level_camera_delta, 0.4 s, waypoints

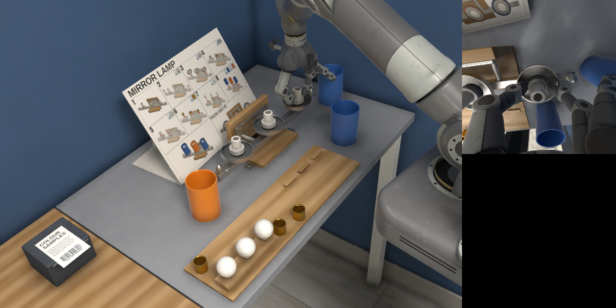R 124 838 1323, 2 100 2, 76 -3 65, 37, tips 0 -34 175, 30 120 161, 0 27 179, -30 124 158. Base. Camera 948, -6 62 78, 100 9 0

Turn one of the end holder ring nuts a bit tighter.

R499501499500500500481t500526491i500493505m500462482r500490508 B500500500
